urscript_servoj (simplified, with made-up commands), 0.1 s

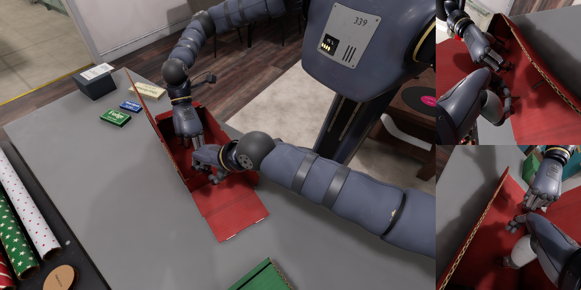R joints 61 44 -72 100 87 -56 -40, 520 -96 18, 12 1 -99, 9 100 2, 63, tips 14 7 125, 24 85 125, 6 85 126, -10 41 66, -21 39 60. L joints 72 39 -88 105 69 -41 -24, 539 34 34, 36 -1 -93, -6 100 -4, 0, tips 16 -35 107, 20 -48 105, 6 -49 66, -10 -42 56, -22 -41 51. Torso joints 592. Base. Camera 644 337 526, -28 -59 -75, -88 47 -5
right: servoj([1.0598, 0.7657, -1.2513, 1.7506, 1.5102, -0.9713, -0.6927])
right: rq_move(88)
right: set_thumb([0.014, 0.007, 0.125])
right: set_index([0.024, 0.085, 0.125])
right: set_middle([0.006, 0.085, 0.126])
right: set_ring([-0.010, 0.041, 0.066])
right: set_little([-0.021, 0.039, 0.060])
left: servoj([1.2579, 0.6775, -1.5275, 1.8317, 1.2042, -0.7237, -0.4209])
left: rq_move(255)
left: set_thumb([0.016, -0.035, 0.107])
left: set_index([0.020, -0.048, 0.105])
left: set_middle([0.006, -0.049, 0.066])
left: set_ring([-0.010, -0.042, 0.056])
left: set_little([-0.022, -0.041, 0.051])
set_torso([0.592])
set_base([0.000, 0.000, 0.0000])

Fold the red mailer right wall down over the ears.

right: servoj([1.0275, 0.7623, -1.2463, 1.7167, 1.5465, -0.9425, -0.7529])
right: rq_move(176)
right: set_thumb([0.016, 0.032, 0.122])
right: set_index([0.023, 0.072, 0.125])
right: set_middle([0.006, 0.073, 0.123])
right: set_ring([-0.010, 0.041, 0.063])
right: set_little([-0.020, 0.039, 0.057])
left: servoj([1.2469, 0.6758, -1.5314, 1.8180, 1.2142, -0.7156, -0.4330])
left: set_thumb([0.019, -0.053, 0.097])
left: set_index([0.022, -0.038, 0.097])
left: set_middle([0.006, -0.048, 0.066])
set_torso([0.591])
set_base([0.000, 0.000, -0.0006])
